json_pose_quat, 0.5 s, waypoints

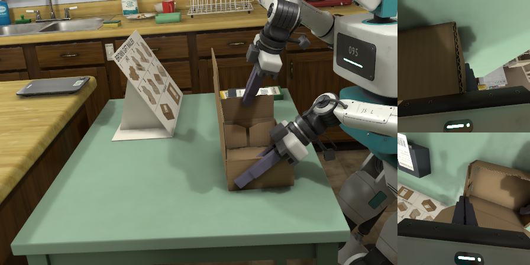R 456 8 148, 27 -36 -89, 17 93 -32, 2. L 542 211 27, 79 -14 -60, 18 98 0, 9. Base. Camera 802 1156 557, -16 -91 -38, -97 21 -8
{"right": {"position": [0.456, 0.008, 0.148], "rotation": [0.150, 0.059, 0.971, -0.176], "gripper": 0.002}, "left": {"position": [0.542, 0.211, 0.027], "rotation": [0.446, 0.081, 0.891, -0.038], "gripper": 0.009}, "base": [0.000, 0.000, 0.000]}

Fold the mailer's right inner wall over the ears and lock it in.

{"right": {"position": [0.457, 0.011, 0.145], "rotation": [0.159, 0.056, 0.971, -0.168], "gripper": 0.064}, "left": {"position": [0.545, 0.214, 0.013], "rotation": [0.462, 0.071, 0.883, -0.036], "gripper": 0.000}}
